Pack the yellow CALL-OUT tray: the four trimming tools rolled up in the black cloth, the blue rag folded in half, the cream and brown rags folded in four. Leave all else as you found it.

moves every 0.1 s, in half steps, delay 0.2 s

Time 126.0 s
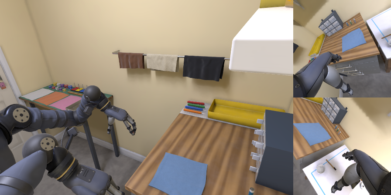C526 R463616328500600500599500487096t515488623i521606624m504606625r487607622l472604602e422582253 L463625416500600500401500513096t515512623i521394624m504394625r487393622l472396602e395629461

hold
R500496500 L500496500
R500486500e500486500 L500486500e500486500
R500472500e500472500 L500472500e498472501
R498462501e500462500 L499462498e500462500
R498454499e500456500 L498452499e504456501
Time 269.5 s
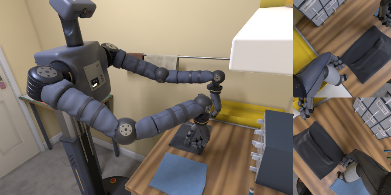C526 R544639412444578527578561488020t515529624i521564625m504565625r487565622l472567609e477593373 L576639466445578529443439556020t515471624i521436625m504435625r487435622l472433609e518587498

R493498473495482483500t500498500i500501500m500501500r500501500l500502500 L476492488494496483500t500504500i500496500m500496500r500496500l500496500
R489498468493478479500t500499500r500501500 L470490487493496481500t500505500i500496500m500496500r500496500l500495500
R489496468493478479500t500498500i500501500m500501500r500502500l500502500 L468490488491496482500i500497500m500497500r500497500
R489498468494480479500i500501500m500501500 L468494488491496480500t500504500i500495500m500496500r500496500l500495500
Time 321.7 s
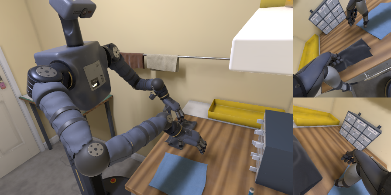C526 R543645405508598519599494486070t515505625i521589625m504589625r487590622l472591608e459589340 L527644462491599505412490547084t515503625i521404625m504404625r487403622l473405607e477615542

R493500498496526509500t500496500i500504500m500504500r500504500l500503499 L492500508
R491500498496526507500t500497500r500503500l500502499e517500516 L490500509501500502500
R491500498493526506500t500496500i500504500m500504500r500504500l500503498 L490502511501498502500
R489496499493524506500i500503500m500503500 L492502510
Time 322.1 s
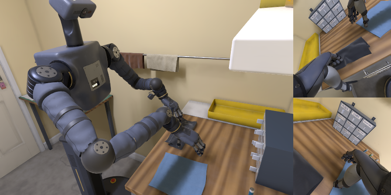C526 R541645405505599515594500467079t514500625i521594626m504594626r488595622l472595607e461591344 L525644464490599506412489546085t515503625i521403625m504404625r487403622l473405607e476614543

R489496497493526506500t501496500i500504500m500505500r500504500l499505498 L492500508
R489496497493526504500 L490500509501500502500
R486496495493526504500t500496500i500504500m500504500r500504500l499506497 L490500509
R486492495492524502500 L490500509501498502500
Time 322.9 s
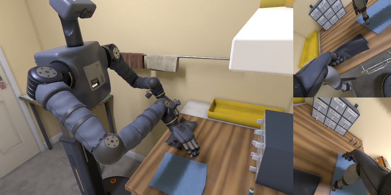C526 R535643403503600503575499433096t515491624i521602625m504603625r488604622l472601604e467593352 L521644468488599506412487545085t515503625i521403625m504404625r487403622l473405607e473613547

R482486494491522498500 L492500508
R491490496494514500500 L495500505
hold
R500500500
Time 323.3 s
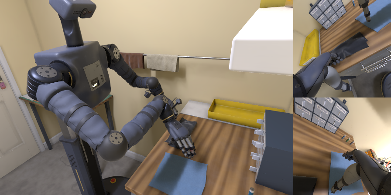C526 R532640401505600495562493422096t515488623i521606624m504606625r488607622l472604602e469593355 L519644470487599507411486544085t515503625i521403625m504404625r487403622l473405607e472612549

hold
B500500501
B500500509
B500500524
R501500502 B500500540
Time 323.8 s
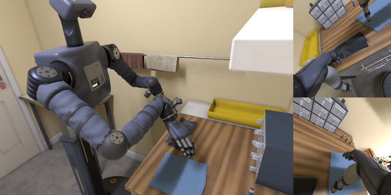C526 R532640401504600495561493421096t515487623i521606624m504606625r488607622l472604602e470593356 L519644470487599507411486544085t515503625i521403625m504404625r487403622l473405607e472612550

L499500504 B500500553
R502498506 B500500563
L499500502 B500500567
B500500566
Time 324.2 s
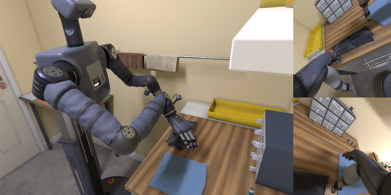C526 R537640415505600495569493428096t515487623i521606624m504606625r488607622l472604602e480593363 L516644482487599505407486534085t515503625i521403625m504404625r487403622l473405607e461612556

B500500560
B500500550
R499500498 B500500537
L501500498 B500500521
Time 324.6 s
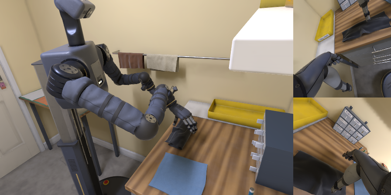C526 R542640441506600496582493443096t515487623i521606624m504606625r488607622l472604602e496593379 L508644503486599502402486515085t515503625i521403625m504404625r487403622l473405607e439612564

R499500496
R500502494 L501500496
hold
hold
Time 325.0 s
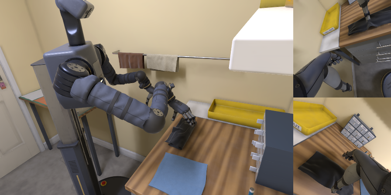C526 R542640451506600496586493450096t515487623i521606624m504606625r488607622l472604602e501593386 L504644510486599501401486507085t515503625i521403625m504404625r487403622l473405607e431612566

hold
hold
R503504503501500502500t500501501i500499501m500499500r500499500 L485518504501498502500
R505510505t500502501i500497501m501500500r500497500l500499501 L471538508501496504500
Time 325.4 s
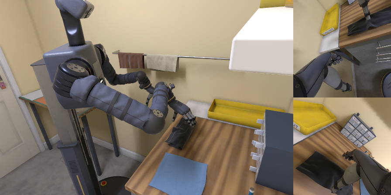C526 R542640450506600497586493450096t515487623i521606624m504606625r488607622l472604602e501593385 L505644509486599502401486508085t515503625i521403625m504404625r487403622l473405607e431612566

R506512507503500503500t500502501m500498500 L463544510499496504500
R506512509503500503500t500502501i500498501m500497500r500498500l500498501 L464544512499496504500
R506512507503500503500m500497500 L464544512
R505512505t500503501i500499500m500497500r500498500 L464544512501496504500
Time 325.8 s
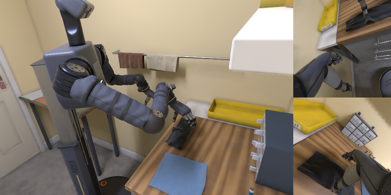C526 R543642451504600498586495449096t515489623i521602626m504606625r488604622l472603603e501593386 L499651510483599501402483506085t515503625i521403625m504404625r487403622l473405607e425611567

R505512503501500504500t500507502i500498501l500499501 L464542512501496504500
R503512503501500504500t500502500i500499500m500498500r500498500l500501500 L461540510499496504500
R501512502502500501500t500507501i500497500l500499501 L461540510499496504500
R500512500502500501500t500498499i500500499m500499500 L461542510501496504500
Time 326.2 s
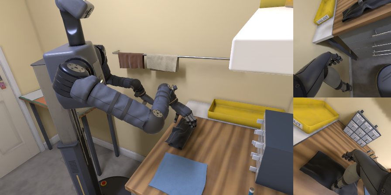C526 R545644453502600499586498449093t515493625i521600626m504602625r488602622l472602604e501594388 L491660513480598501402480503085t515503625i521403625m504404625r487403622l473405607e417609568

R502512499m500499500 L461540510501496504500
R502512499 L461540508499498504500
R500514500i500501500 L461540510499498504500
R498514501r500499500l500499500 L459540511501496502500
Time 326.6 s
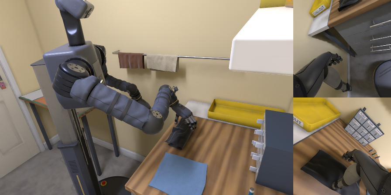C526 R545647453500600500586500449090t515495625i521599625m504601625r488601622l472600604e500595388 L482669515477597500403477500085t515503625i521403625m504404625r487403622l473405607e409607569

R498514501i500499500 L459538509
R500512500i500499500 L459536509500498500500
R500512500 L459538509501496502500
R500514500t500501500m500499500r500499500 L459538509
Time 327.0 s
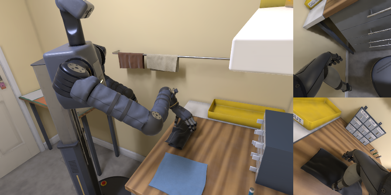C526 R545650453500600500586500449091t515494624i521600625m504600625r488600622l472599605e499597388 L474678517476597499403476498085t515503625i521403625m504404625r487403622l473405607e402605569

R499514498 L457536509500498500500
R499514498 L457536509500498500500
R500516500 L455536510501496502500
R500514500 L459532509e479492497
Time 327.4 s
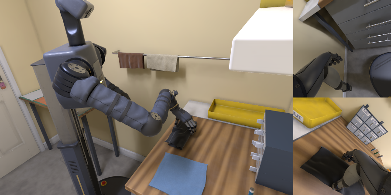C526 R545653453500600500586500449090t515494624i521599625m504600625r488600622l472599604e498598388 L464686519475597499403475496085t515503625i521403625m504404625r487403622l473405607e396603568

R500508500e502496501 L474520505500498500500e490494501
Le498498499
R500500500
hold
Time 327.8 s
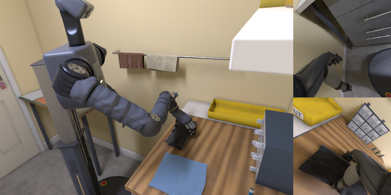C526 R545656453500600500586500449090t515495624i521599625m504599625r488600622l472599604e498598389 L456693521474597498404474494085t515503625i521403625m504404625r487403622l473405607e391601567

hold
hold
Rt500501500i500499500r500496500l500497502
Rt500506501i500496501m500498500r500494500l500495503
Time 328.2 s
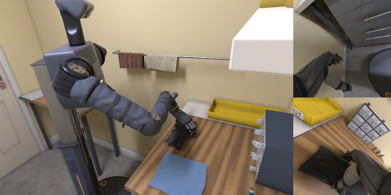C526 R545656453500600500586500449090t515495624i521599625m504599625r488600622l472599604e498598389 L456693521474597498404474494085t515503625i521403625m504404625r487403622l473405607e391601567

Rt500501500i500499500m500499500r500498500l500498501
Rt500506501i500497501m500498500r500497500l500497501
R498500501t500502500i500497500m500496500r500499500l500499500
Rt500503500i500498500m500499500r500497500l499500500
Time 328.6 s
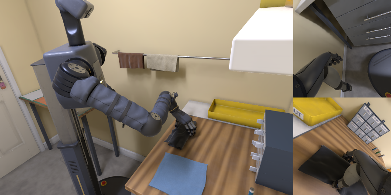C526 R545656453500600500586500449085t515497625i521597626m504598625r488595622l472595607e498598389 L456693521474597498404474494085t515503625i521403625m504404625r487403622l473405607e391601567

Rt500498499i500502499m500499500r500501500l499504499
Rt500501500i500501500m500499500r500497500l500501500
Rt500507501i500496501m500496500r500497500l500499500
Rt500514501i500492501m500495500r500496500
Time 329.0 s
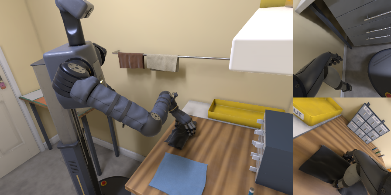C526 R545656453500600500586500449082t515499624i521596625m504596625r488594622l472593608e498598389 L456693521474597498404474494085t515503625i521403625m504404625r487403622l473405607e391601567

Rt500514501i500493501m500496500
R500500500t500511500i500494500m500496500r500498500l500499501
R500500500t500511500r500497500
R500498500
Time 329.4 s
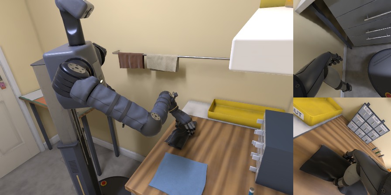C526 R544656453500600500586500449071t515505625i521591626m504592625r488591622l472591608e498598389 L456693521474597498404474494085t515503625i521403625m504404625r487403622l473405607e391601567

Rt500512500i500494500m500497500r500497500l500498500
R500496500
Ri500493500m500497500r500497500
R500496500r500498500
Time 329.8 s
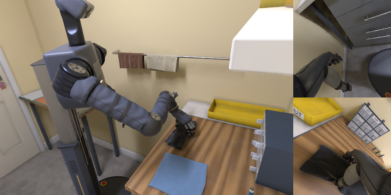C526 R544656453500600500586500449070t515506625i521591626m504591625r488590622l472589609e498598389 L456693521474597498404474494085t515503625i521403625m504404625r487403622l473405607e391601567

hold
R500496500t500512499m500496499
R500496500t500512499l500499501
R500496500t500512499i500492500m500496500r500498500l500497501
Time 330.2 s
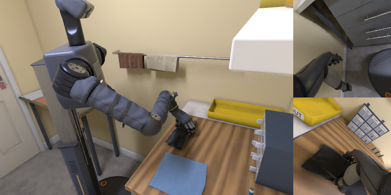C526 R544655453500600500586500449068t515507625i521590626m504589625r488590622l472589609e498598389 L456693521474597498404474494085t515503625i521403625m504404625r487403622l473405607e391601567

Rt500511498i500491499m500493500r500498500l500492500
R500498500t501510498i500491499m500493500l500492500
R500498500t501511498i500490499m500493499r500498500l500494500
R500498500t501512499i499490500m500494500l500496500
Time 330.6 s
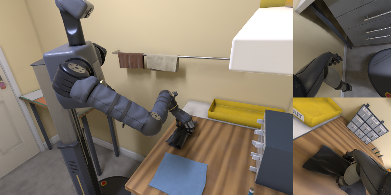C526 R544654453500600500586500449053t515516624i521584625m504583625r488587622l472583609e499598389 L456693521474597498404474494085t515503625i521403625m504404625r487403622l473405607e391601567

Rm500494500r500498500l500497500
R499500498t500506500i500494500m500496500l500497500
Rt500505500
Rt500506499l500498500
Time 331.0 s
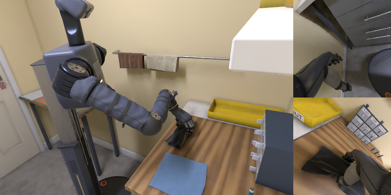C526 R544653453500600500586500449049t515516624i521581626m504580625r488585622l472577609e499597389 L456693521474597498404474494085t515503625i521403625m504404625r487403622l473405607e391601567

R500502500t501508499m500496500r500499500
Rt500507499
hold
Rr500499500
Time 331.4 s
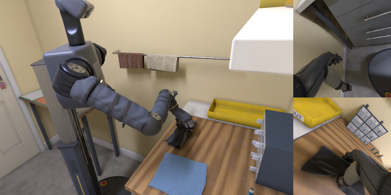C526 R544653453500600500586500449049t515516624i521580626m504579625r488584622l472575609e499597389 L456693521474597498404474494085t515503625i521403625m504404625r487403622l473405607e391601567

R500500500
R500498500
R500496500t500508499r500499500
R500494500t501509499i500495499m500496499
